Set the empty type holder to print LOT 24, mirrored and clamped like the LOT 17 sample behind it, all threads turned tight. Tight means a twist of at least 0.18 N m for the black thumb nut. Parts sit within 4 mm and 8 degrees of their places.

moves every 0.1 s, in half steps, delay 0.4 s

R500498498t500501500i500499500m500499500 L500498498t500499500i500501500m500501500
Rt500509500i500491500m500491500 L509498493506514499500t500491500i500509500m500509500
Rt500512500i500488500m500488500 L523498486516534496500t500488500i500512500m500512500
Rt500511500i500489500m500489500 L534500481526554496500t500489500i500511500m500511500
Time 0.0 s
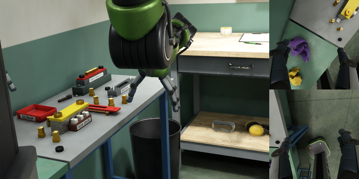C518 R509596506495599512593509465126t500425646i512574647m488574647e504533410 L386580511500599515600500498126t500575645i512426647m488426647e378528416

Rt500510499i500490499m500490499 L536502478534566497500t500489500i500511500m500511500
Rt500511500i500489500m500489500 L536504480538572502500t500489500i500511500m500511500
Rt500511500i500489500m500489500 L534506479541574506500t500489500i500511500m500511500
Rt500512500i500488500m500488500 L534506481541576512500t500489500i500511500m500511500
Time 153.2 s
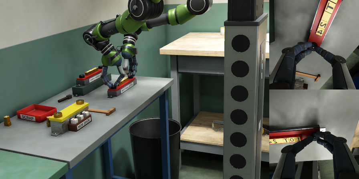C518 R488621684500600500543500590008t500489641i512514645m488514645e572539670 L470621645500600500598500481007t500511642i512486646m488486646e509533592

R500508498498534500500
hold
L502510498500504500500
hold
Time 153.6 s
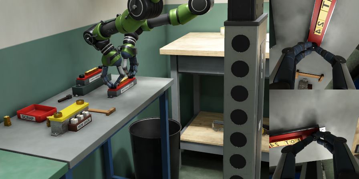C518 R488621684500600500555499583008t500489641i512514645m488514645e574540669 L470621645500600500595500467007t500511642i512486646m488486646e509532593

hold
R500506498500504500500t500516492i500484493m500484493 L502506498500502500500t500481490i500518492m500518492
R500502498t500506498i500493497m500493497 L502504498t500493497i500508496m500508496
Rt500493503i500504501m500504501 Lt500507502i500497500m500496500
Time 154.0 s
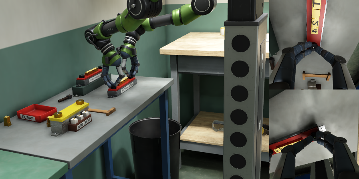C518 R488621684500600500566500575008t500489641i512514645m488514645e576540669 L470621644500600500589500455007t500511642i512486646m488486646e508532594

Rt500488504i500508501m500508501 Lt500512503i500492501m500492501
R500502498t500486505i500508502m500508502 L504504498t500514503i500491501m500491501
R502502498500494500500t500486504i500506501m500507502 L504504498500494502500t500514503i500493501m500493501
R502500498500456500500t500494502i500502501m500502501 L502502500500456502500t500506501i500497500m500497500
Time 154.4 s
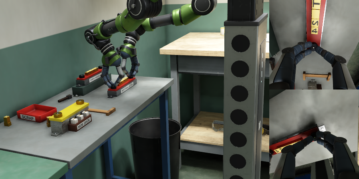C518 R488621684500600500567500574008t500489641i512514645m488514645e576540668 L470621645500600500589500455008t500511642i512486645m488486646e508532594

R504500498500412500500t500500499 L502500500500412502500t500500501
R504500498500380500500t500503499 L502500500500380500500t500498500i500501500m500501500
R504498498498368500500 L502500500500366500500t500498500
R502498498498364500500 L502500500502362498500
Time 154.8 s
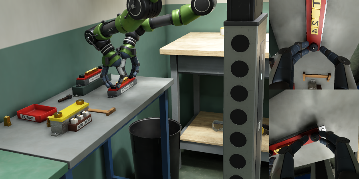C518 R487622684501600500565500576031t500475646i512522647m488523647e576540668 L470621645500600500590500456030t500525645i512478646m488478646e509532594

R504498498498364498500t500504500i500495499m500495499 L502500500502362498500t500495500i500503500m500504500
R504498498498364498500t500510500i500494499m500494499 L502498500502362500500t500492500i500507500m500507500
R504498498498370498500t500505500i500494500m500495500 L502498500502370500500t500492498i500505499m500505499
R504496498498408498500t500499500i500495500m500496500 L502498500502408500500t500499500i500502500m500502500
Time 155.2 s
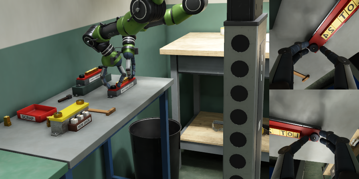C518 R488622684500600501504499600029t500477645i512522647m488523647e567539672 L470622645499600499598501522029t500524646i512478646m488478646e512535588

R502498500500450498500t500506498i500497499m500497499 L502498500502450500500t500496498i500502499m500503499
Rt500517493i500488495m500489496 Lt500485494i500511496m500511496
Rt500526487i500480491m500481492 Lt500476489i500518493m500519493
Rt500528485i500477489m500479490 Lt500480491i500515494m500516493
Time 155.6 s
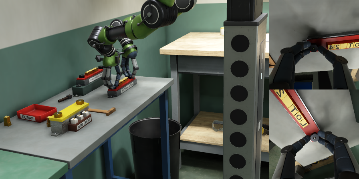C518 R488622684500600500433500574020t500481646i512518647m488518647e556536674 L470622645500600499554501584019t500519646i512483646m488482646e521538578

Lt500482492m500516494
Rt500520490i500480491m500482492 Lt500488495i500512496m500514495
Rt500520490m500482492
R502506500500514500500t500521489i500481491 L504506498500516500500t500487494i500513495m500514495
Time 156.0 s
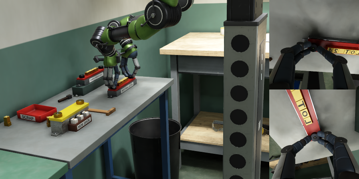C518 R488622684501600500423501564014t500485644i512517646m488516646e553535674 L470621645500600500542500591013t500514644i512484646m488483646e525539575

R502508498500538500500 L504510498500542500500t500486493m500515494
R500510498500558500500 L504512498500550500500t500485493i500514494
R500510498500570500500 L504512498498538500500m500516494
R500510498500562500500 Lt500484492i500515494m500517493
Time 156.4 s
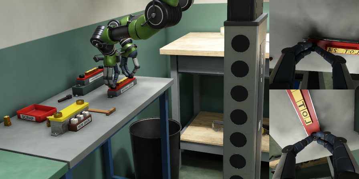C518 R488621684501600500423500564008t500489642i512514645m488514645e553535674 L469621645500600500542500591008t500510642i512486645m488485646e525539575

R500510498500540500500
Lt500482491i500516493m500518492
hold
Lt500481490i500518492m500519492
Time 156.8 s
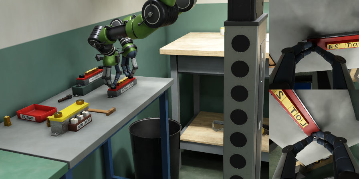C518 R488621684501600500446500584008t500489642i512514645m488514645e555536675 L470621645499600500561500580008t500510642i512486645m488485646e522538578

R502510498500504500500
Lt500480489i500519492m500520491
hold
L504512498500506500500
L504512498500522500500
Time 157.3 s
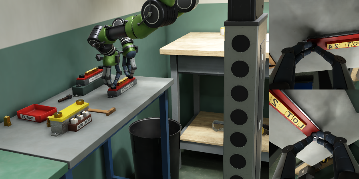C518 R488621684500600500456500590008t500489642i512514645m488514645e557536675 L470621645499600500562500579008t500510642i512486645m488485646e521538578

L504512498500540498500
L504512498500554498500
L504512496500556498500
L504512498500542500500
hold
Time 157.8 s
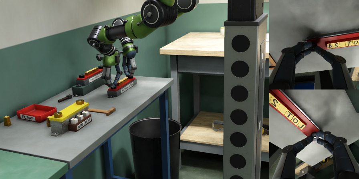C518 R488621684500600500457500590008t500489642i512514645m488514645e557536675 L470621645499600500566500575008t500510642i512486645m488485646e521538578

hold
hold
hold
R502504498t500518491i500483493m500484493 L502506498t500483491i500516493m500518492
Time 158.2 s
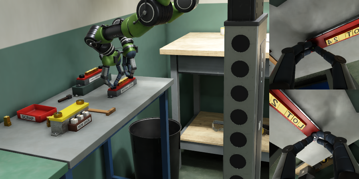C518 R488621684500600500457500590008t500489642i512514645m488514645e557536675 L470621645500600501583500556008t500510642i512486645m488485646e517537582

R502500498t500505498i500494497m500494497 L502502498t500495498i500506497m500507497
R502498498t500490503i500506501m500506501 L502498498t500510502i500494500m500495500
R502494498t500485503i500511501m500511501 L504496498t500516503i500489501m500490501
R502486498t500482504i500512502m500513502 L504486498t500518504i500487502m500488501
R502472500502502504500t500487502i500508501m500508501 L503474494500500502500i500492501m500492501
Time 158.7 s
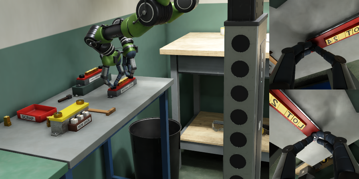C518 R488621684500600500457500590008t500489642i512514645m488514645e557537675 L470621645500600501584500554008t500510642i512486645m488485646e517537582

R504446516506510516500t500496501i500503501m500503501 L494450476507488511500t500503501m500497501
R509424533511520529500t500497500i500504500m500504500 L485432451516472523500t500504500i500496500m500496500
R520416560514532543500t500496500i500505500m500505500 L472426416523456532500t500504500i500494500m500495500
R534418581515540553500 L461430389528448536500i500495500
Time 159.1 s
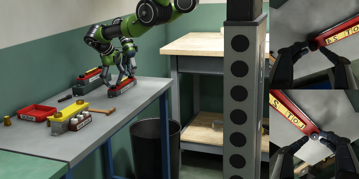C518 R488620684501600500457500591033t500474645i512524647m488524646e558537674 L470620645500600500585500553033t500526645i512476646m488476646e517537582

R555432593516542559500i500503500m500503500 L452440372530444537500
R569446590513540557500 L445452365529446535500
R556466565510528539500 L439462363529452531500
R529482535506516522500 L441470371527460528500
